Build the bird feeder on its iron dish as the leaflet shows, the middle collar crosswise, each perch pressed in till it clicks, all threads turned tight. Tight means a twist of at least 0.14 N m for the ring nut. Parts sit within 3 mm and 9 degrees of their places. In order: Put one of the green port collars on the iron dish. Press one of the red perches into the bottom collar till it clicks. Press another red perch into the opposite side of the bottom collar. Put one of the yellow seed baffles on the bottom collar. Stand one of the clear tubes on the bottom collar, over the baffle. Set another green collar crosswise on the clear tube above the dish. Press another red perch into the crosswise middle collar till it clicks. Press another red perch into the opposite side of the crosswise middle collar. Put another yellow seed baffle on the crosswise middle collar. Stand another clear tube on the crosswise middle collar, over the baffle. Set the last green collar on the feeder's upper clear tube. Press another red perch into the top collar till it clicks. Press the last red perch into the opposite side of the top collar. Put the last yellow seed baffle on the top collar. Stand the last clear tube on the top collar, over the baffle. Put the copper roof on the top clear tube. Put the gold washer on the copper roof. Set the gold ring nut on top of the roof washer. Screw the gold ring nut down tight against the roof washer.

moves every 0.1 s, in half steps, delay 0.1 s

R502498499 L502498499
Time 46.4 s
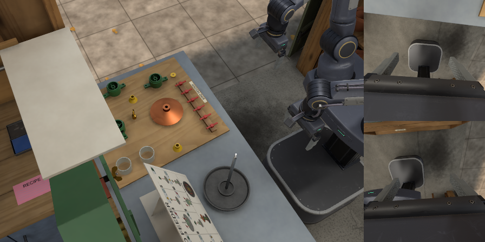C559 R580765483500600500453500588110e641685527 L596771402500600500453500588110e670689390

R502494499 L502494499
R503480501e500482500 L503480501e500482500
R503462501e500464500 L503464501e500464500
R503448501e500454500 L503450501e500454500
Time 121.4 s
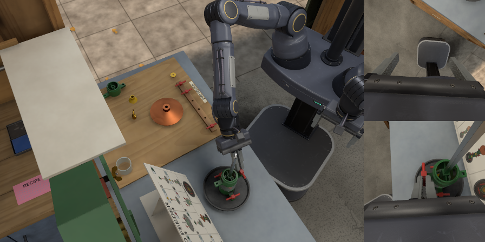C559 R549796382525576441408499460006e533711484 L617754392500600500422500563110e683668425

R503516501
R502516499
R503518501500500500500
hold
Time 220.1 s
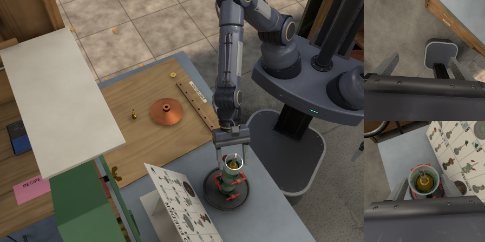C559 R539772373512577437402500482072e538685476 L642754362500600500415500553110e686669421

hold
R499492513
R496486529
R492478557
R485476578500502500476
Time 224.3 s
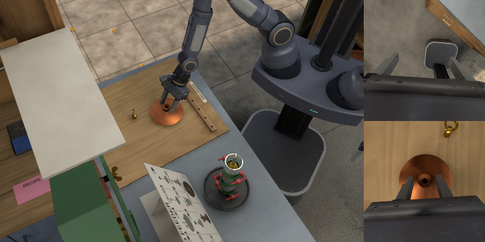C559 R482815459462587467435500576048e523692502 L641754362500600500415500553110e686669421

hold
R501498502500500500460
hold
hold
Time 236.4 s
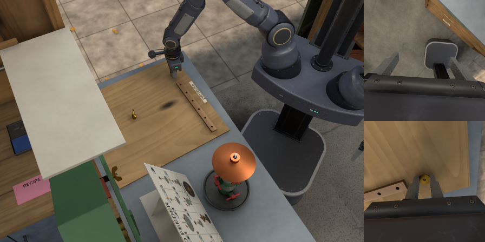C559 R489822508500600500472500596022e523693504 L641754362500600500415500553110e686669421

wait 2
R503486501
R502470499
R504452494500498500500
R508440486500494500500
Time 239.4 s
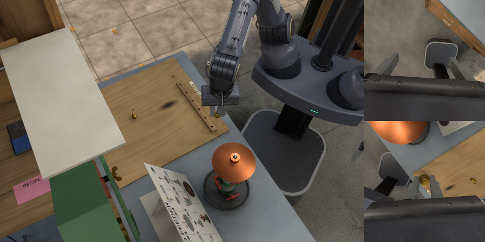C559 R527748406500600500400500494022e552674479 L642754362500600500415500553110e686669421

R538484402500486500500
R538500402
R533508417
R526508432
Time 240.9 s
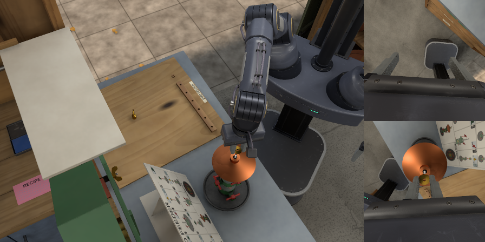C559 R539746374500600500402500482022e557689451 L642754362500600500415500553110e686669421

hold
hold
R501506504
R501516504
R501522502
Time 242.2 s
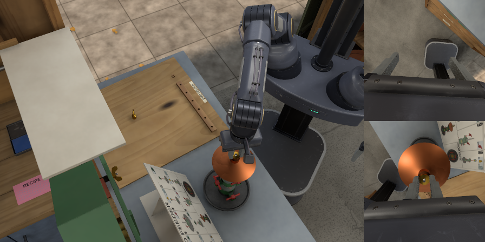C559 R539755375500600500402500482022e555689451 L642754362500600500415500553110e686669421

hold
hold
hold
hold
R501484504
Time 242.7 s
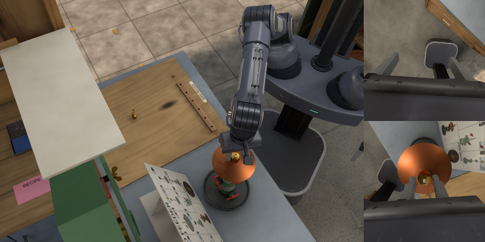C559 R539757375500600500402500482036e555690451 L642754362500600500415500553110e686669421

R500470506
R497462520
R490464536500500500490
R475478552
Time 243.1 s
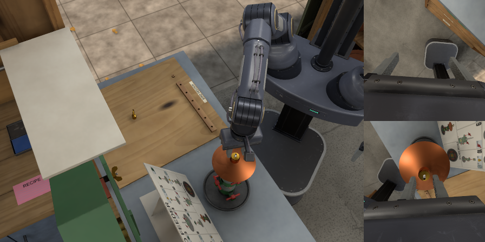C559 R539752376500600500402500482036e556688453 L642754362500600500415500553110e686669421

R459496562
R443518564
R432534562
R423544563500502500500
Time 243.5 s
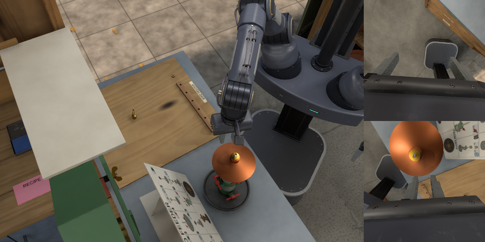C559 R531751387500600500402500482026e552683462 L642754362500600500415500553110e686669421

R422546564
R422546566
R422548566500502500500
R422548566
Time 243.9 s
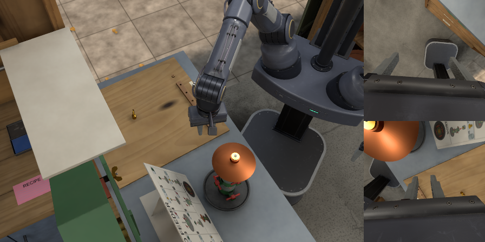C559 R515761400500600500401500483026e545682470 L642754362500600500415500553110e686669421

R422548566
R423546563498502501500
R420546567
R424546565500502500500
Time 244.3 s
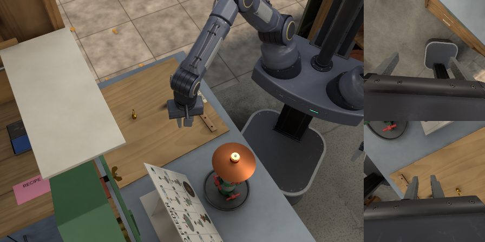C559 R499771413500600500401500485026e539685475 L642754362500600500415500553110e686669421

R422546566
R422546564
R423544563501502502500
R424548565
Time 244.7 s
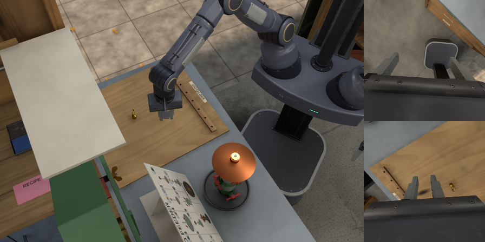C559 R482781426501600500401501485026e531690479 L642754362500600500415500553110e686669421

R423546563
R422546566498502501500
R423546563
R427544562500502500500
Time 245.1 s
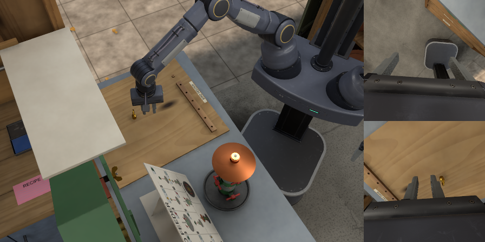C559 R466791439500600500401500487026e523698481 L642754362500600500415500553110e686669421

R434542557
R447542546501502502500
R463540531
R481534518
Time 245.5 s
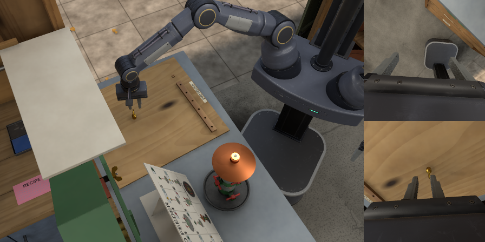C559 R451801451501600500401501488026e515710484 L641754362500600500415500553110e686669421

R492524507
R501512502
hold
R503498501
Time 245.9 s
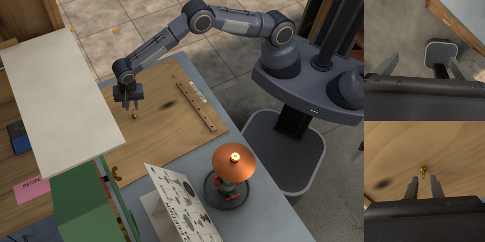C559 R448806453500600500401500488026e512714484 L641754362500600500415500553110e686669421

hold
R502500499
R504512500
R504526500500502500500
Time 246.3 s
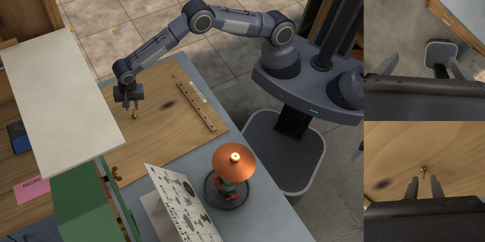C559 R448807453500600500401500488026e512714484 L641754362500600500415500553110e686669421

R504540500
R502548499498502501500
R503540501
R503526501500500500474
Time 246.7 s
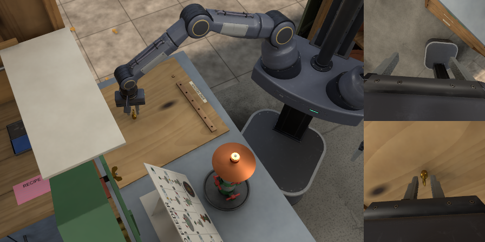C559 R449816453500600500401500489026e511718483 L641754362500600500415500553110e686669421

R503514501
hold
hold
hold
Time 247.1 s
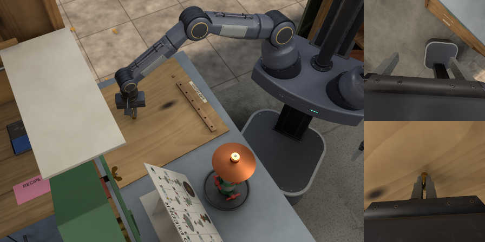C559 R449818453500600500401500489006e510721483 L642754362500600500415500553110e686669421

hold
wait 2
R503486501
R504468500
R511440494501502502500
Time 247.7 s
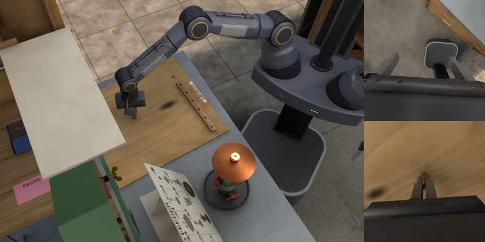C559 R449817453500600500401500489006e510720483 L641754362500600500415500553110e686669421

R520422484500504500500
R539420468500506500500
R555428453500506500500
R566430443500508500500
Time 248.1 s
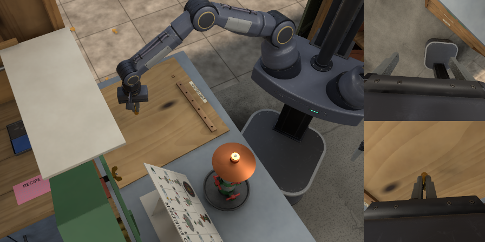C559 R455803448500600500400500492006e515710483 L641754362500600500415500553110e686669421

R568432442499510498500
R572432441500510500500
R570434443500510500500
R572432441500510500500
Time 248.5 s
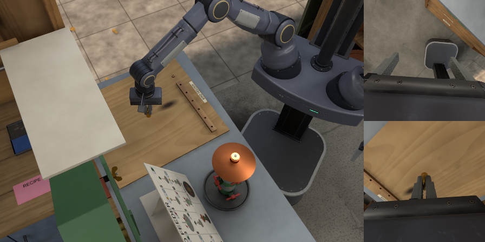C559 R468789436499600500400499499006e524697480 L641754362500600500415500553110e686669421

R571430439499508498500
R570434441499508498500
R572432441500510500500
R568434442500510500500
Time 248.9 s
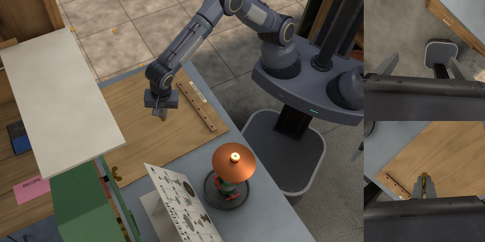C559 R483775423500600500400500506006e532689477 L642754362500600500415500553110e686669421

R568432442500508500500
R568434442499508498500
R570434441500510500500
R570434441500510500500
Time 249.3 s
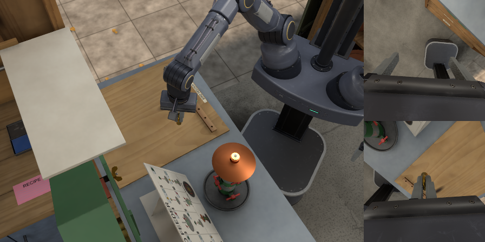C559 R497761411500600500401500513006e540684474 L642754362500600500415500553110e686669421

R570434441500508500500
R568436442499508498500
R570436441499510498500
R575444437500508500500
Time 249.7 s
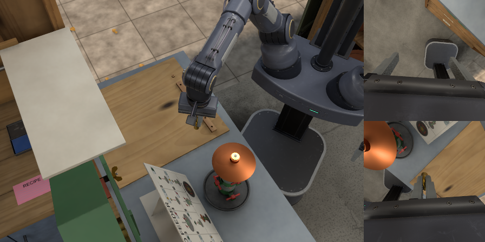C559 R512747398500600500402500519006e547682469 L642754362500600500415500553110e686669421

R577458437500506500500
R581478431500504500500
R580496433
R572506441
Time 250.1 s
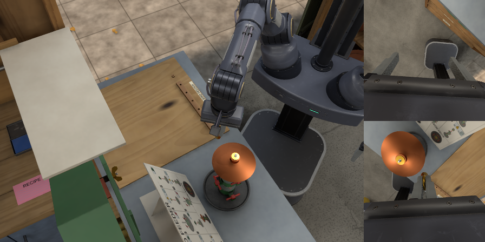C559 R528740384500600500403500524006e553684460 L642754362500600500415500553110e686669421

R557506453
R537504469
R525504482
R511502494
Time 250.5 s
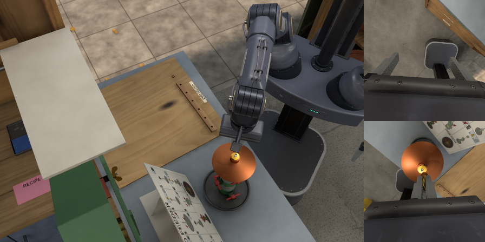C559 R538742375500600500403500524006e558688451 L642754362500600500415500553110e686669421

hold
hold
hold
R501504502
R501510502
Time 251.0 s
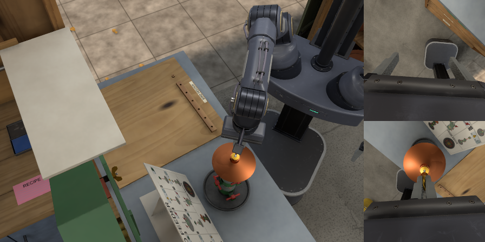C559 R539742374500600500403500523006e559688450 L642754362500600500415500553110e686669421

R500514504
R498516505
R500514504
R499514503
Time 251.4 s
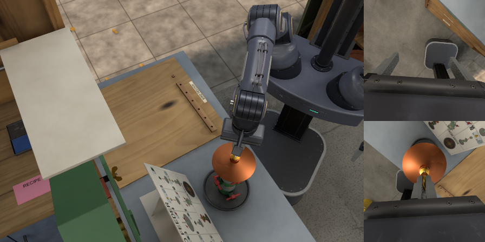C559 R539745374500600500403500523006e559688450 L642754362500600500415500553110e686669421

R501512502
R501512502
R501510504
R500508504
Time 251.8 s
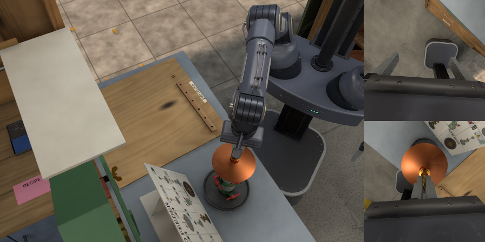C559 R539748374500600500403500523006e558688450 L642754362500600500415500553110e686669421

R499504503
hold
hold
R499502503500542500500
R499502503500586500500
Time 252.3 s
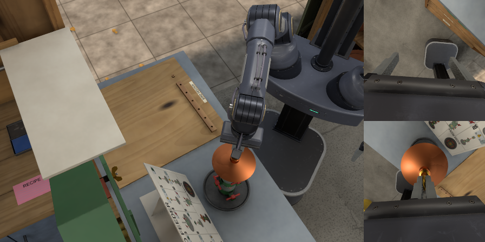C559 R539749374500600500403500523006e558688450 L642754362500600500415500553110e686669421

R499502503500606500500
R501502502500608500500
R501502502500608500500
R501502502500606500500
